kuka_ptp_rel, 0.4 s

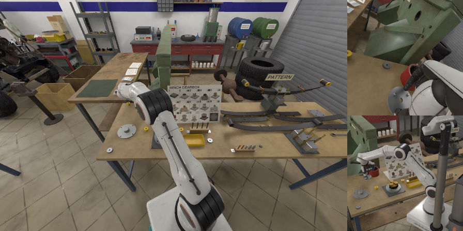R joints -11 41 74 -59 64 70, 799 27 79, 1 1 -100, 58 -81 0, 34, tips 22 29 177, 21 105 178, 9 64 89, -14 60 79, -31 59 73. Torso joints 508. Base. Camera 18 122 720, 66 -31 -69, -42 -91 0

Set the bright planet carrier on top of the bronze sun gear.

PTP_REL {A1 -1.11, A2 -8.32, A3 10.74, A4 -3.11, A5 10.40, A6 11.22}
GRIP(18.9)
